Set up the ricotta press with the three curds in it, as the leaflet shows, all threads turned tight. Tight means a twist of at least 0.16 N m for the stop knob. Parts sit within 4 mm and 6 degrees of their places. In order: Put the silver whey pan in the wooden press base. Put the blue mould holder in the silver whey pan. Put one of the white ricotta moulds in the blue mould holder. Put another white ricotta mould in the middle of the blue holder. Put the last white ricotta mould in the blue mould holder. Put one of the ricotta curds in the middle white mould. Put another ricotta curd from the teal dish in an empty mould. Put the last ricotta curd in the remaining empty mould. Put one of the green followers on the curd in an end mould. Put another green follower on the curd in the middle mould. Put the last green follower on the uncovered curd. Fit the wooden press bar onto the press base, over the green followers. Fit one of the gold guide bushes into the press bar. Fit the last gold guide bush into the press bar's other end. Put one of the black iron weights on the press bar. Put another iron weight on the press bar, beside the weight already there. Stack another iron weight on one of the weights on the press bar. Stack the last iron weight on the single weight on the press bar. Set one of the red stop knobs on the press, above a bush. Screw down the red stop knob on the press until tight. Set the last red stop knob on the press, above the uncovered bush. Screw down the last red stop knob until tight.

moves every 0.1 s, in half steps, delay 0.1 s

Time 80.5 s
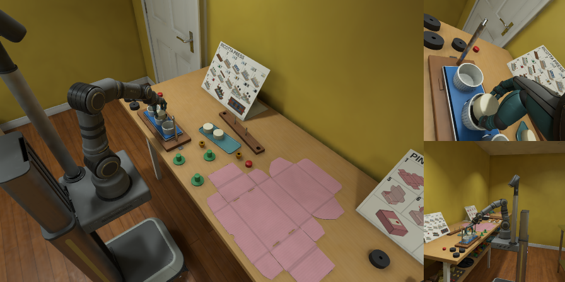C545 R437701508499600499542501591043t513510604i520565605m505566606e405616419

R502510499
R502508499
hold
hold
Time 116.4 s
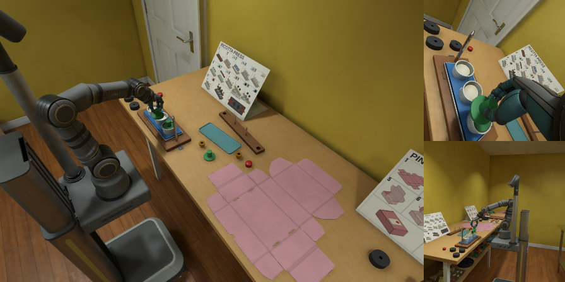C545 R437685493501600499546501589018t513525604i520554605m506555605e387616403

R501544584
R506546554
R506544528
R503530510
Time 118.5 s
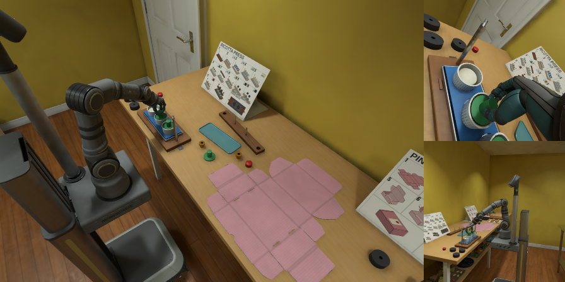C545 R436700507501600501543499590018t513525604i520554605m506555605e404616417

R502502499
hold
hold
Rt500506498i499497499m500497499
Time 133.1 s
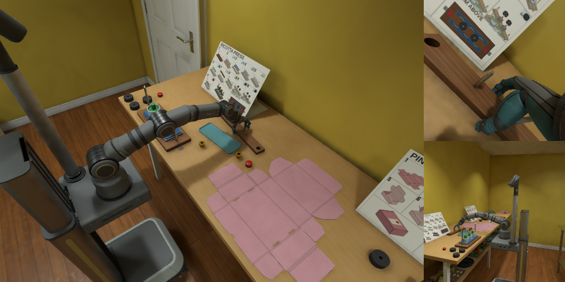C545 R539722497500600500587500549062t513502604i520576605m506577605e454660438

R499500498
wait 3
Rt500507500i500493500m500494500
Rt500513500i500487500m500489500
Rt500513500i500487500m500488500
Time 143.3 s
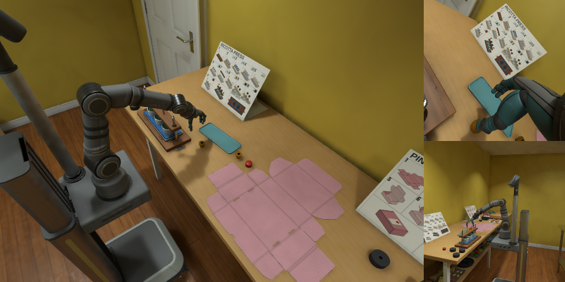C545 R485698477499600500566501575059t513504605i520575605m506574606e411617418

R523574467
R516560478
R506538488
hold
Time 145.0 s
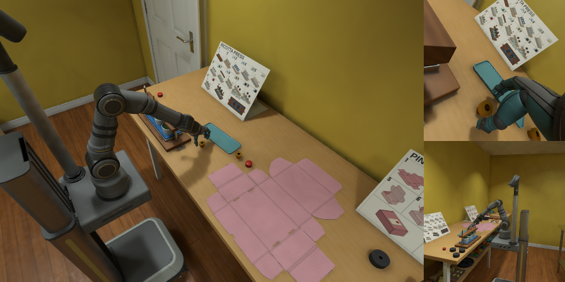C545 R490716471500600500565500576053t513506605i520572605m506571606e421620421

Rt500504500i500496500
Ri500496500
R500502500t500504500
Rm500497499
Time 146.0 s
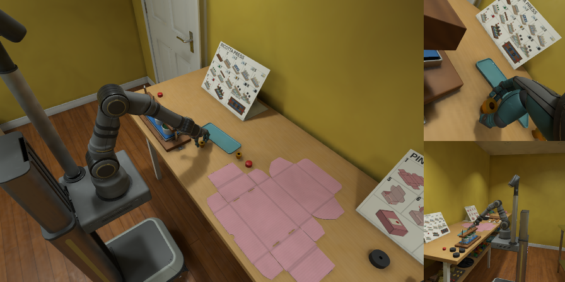C545 R490719471500600500565500576033t513515605i520561606m506561606e423621422

Rt500500499m500499499
Rt500504498i500498499m499497498
Rt500508498i500496499m499494498
Ri500497499m500496498
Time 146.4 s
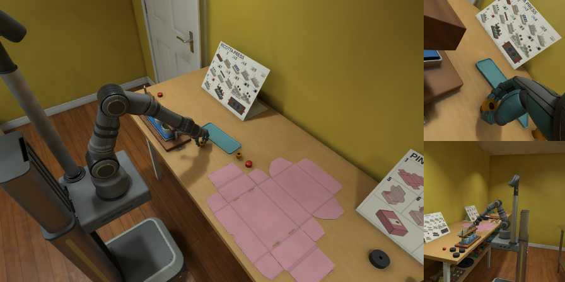C545 R490719471500600500565500576025t513519605i520556606m506557605e423621422

Rm500495498
R500496500
R500486500m500495499
R500466497500502500500
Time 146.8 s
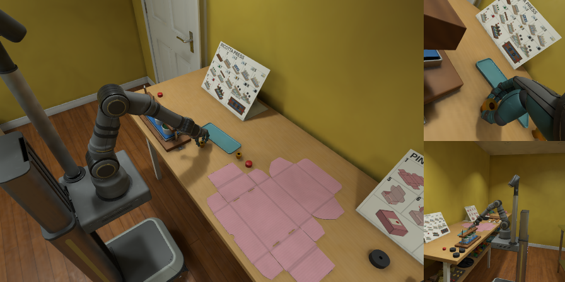C545 R490719471500600500565500576023t513520605i520555605m505556605e423621422

R496440495500504500500
R493412490500508500500
R483396485500512500500
R476386478500514500500t500509498i499497499m500494498
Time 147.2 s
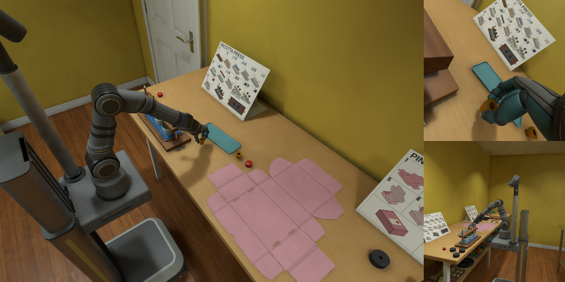C545 R489711470500600500566500575023t513520605i520555605m505556606e418618420

R463386478500516500500t500510498i499496499
R451384479500518500500t500511497m500493498
R438386492500518500500
R425386507498520501500
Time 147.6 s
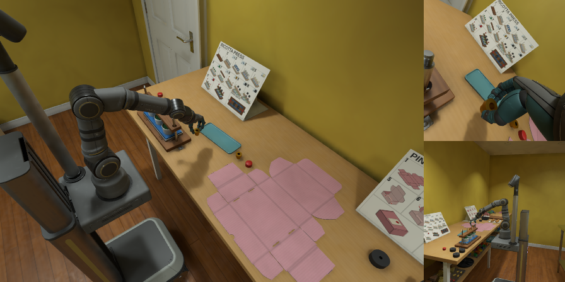C545 R484693467500600500572500570022t513521605i520554605m506556606e405615411

R414394525498518501500
R406408539498518501500
R409428542500516500500
R419452539500512500500e456508488
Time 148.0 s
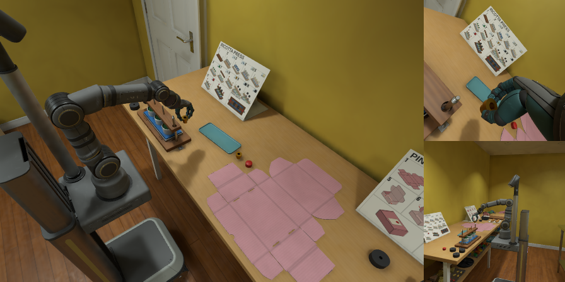C545 R470675470500600500578500562022t514521604i520555605m506556606e393615402

R439476529500508500500
R463500518
R482512509
hold
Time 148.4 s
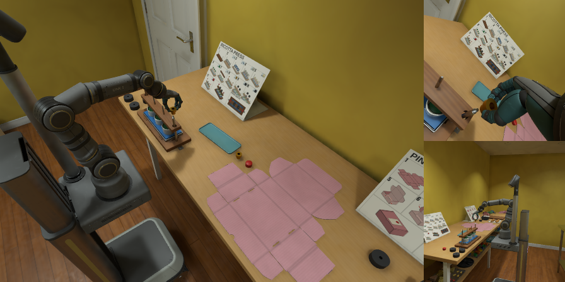C545 R459670475501600500582499557022t514521604i520555605m506556606e386617400

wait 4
R503500500
hold
hold
R504512499499500498500
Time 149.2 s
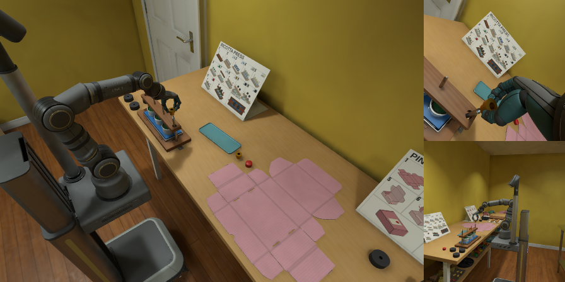C545 R458671476500600500582500557022t514521604i520555605m506556606e386617400

R504522502498500497500
R504532502
R503534500
R503542500
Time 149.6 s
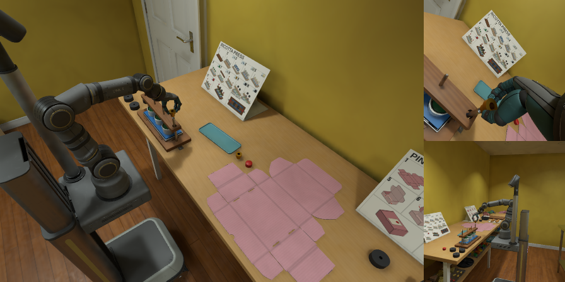C545 R458674476501600499582499557022t514521604i520555605m506556606e387616401

R503550500
R503558500t499510498m499493497
R501562502
R500554500
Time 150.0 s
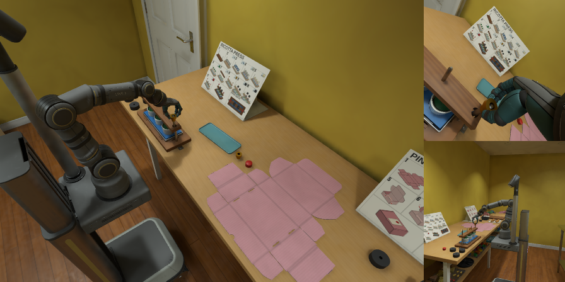C545 R459682476502600499582499557022t513521604i520555605m505556606e388616402

R500540500t499507499i500498500m500495498
R502522499
hold
Rt499508498
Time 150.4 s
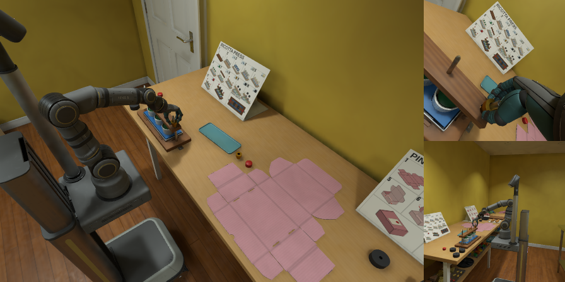C545 R458689476502600499582499557023t513520605i520554605m505556605e389616404

hold
hold
R502504499
R502508499497500500500
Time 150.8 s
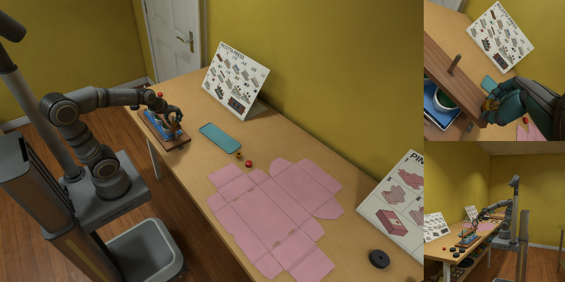C545 R458690476502600499582499557022t512520604i520554605m505556605e389616404

R502514499
R503514500
hold
R502506499
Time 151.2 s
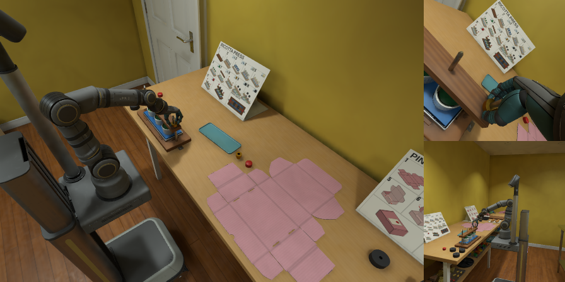C545 R458691476502600498582500557022t512520604i520554605m505556605e390616405

R502502499
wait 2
Rt500504499i500499499m500497499
R502498499t500501500i500500501m500499500
R502496499t500499500i500501500m500501500
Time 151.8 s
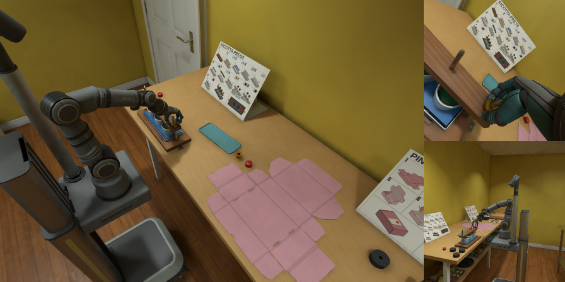C545 R458692476502600498582500557023t512520604i520554605m505556606e390616405

R502494499t500498500i500502500m500502500
R503488498t500498500i500503500m500502500
R505480494t500497500i500503500m500503500
R514478482t500493500i500510500m500508500
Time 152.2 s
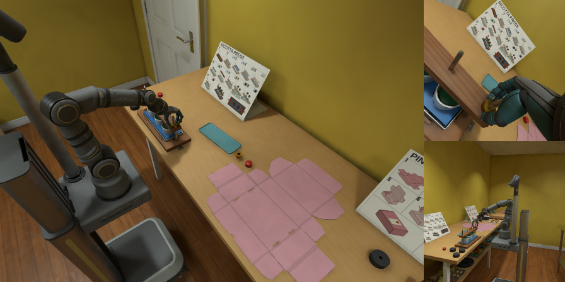C545 R459691476502600498582500557028t512518605i520557606m505559606e390616405

R531480469501502502500t500494500
R560492454501504502500
R592504445501508502500t500499500
R617518446500512500500
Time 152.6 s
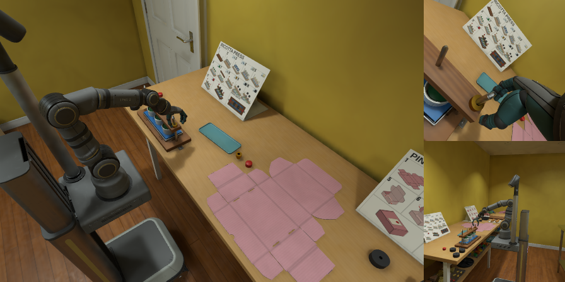C545 R464688471501600498583500556042t512512605i520566606m505566606e389616403

R630528449500516500500
R637536456500518500500
R640540459503520500500
R641546463502520499500
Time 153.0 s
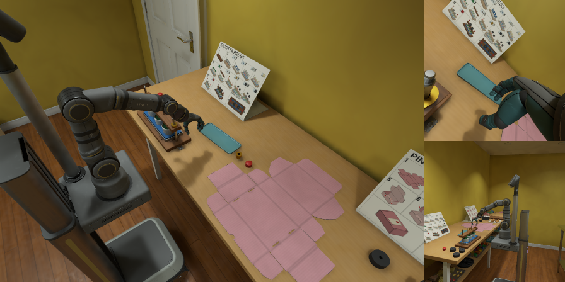C545 R484693463500600498587501549042t512512605i520566606m505566606e400615409

R641548468502520499500
R640550469502518499500
R639552472503516500500
R637552471502514499500
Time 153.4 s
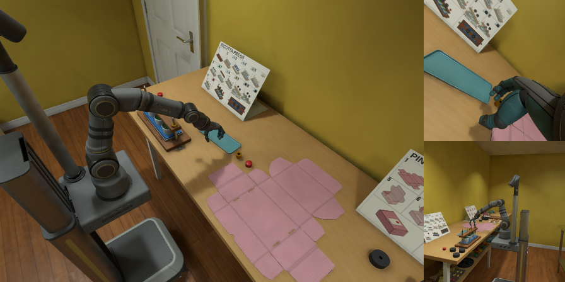C545 R507700457500600499592501540042t512512605i520566606m505566606e417618417

R631552473502510499500
R613548477
R593544480
R562538486
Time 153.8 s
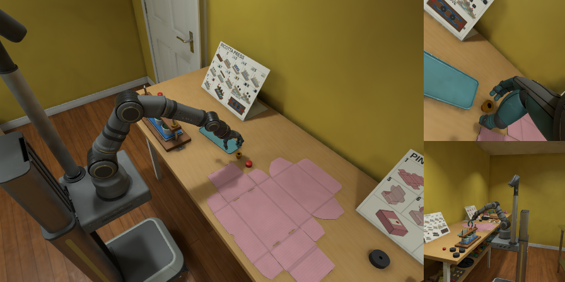C545 R527708453500600500594501535042t512512605i520566606m505566606e434626421

R537532492
R516520498
R507510500500502500500
hold
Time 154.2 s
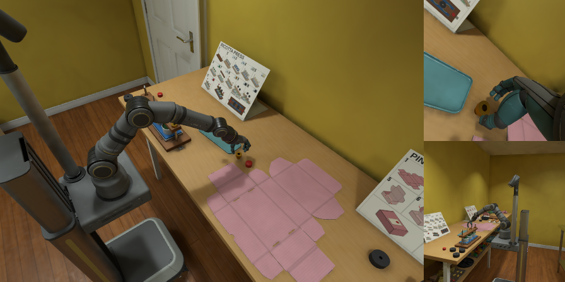C545 R534713452500600500594500534042t512512605i520566606m505566606e442632421

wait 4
R499500498
R497500500
hold
hold
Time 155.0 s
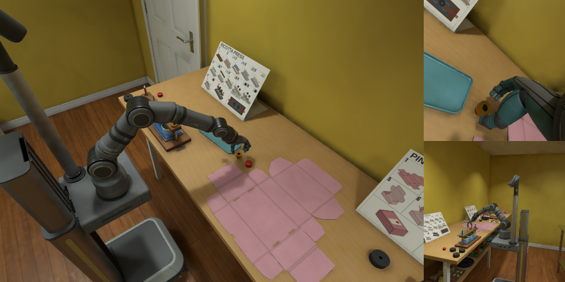C545 R534714452500600500594500534042t512512605i520566606m505566606e442632421

R500498500
hold
hold
R502514499
R502528499
